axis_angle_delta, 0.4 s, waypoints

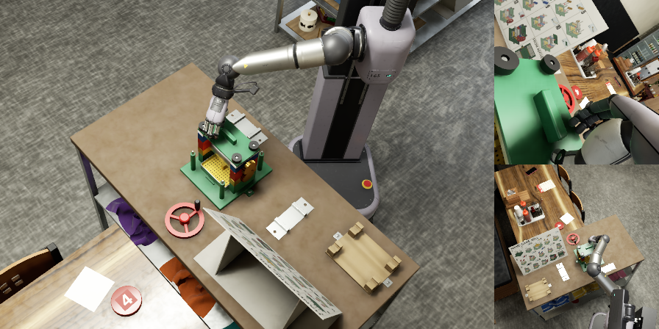R 354 -540 201, 0 -1 -100, 90 -43 0, 33, tips 14 17 105, 18 63 105, 3 62 105, -11 63 102. Base. Camera 1410 -588 1646, -54 7 -84, 5 100 6

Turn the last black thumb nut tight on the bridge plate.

position: -2.8 -6.3 -0.1; rotation: 1.00 -0.04 0.09 0.4; gripper: 3.4; thumb: -0.1 0.0 0.0; index: 0.0 0.0 0.0; middle: 0.0 0.0 0.0; ring: 0.0 -0.1 -0.1
base: 0.0 0.0 0.1
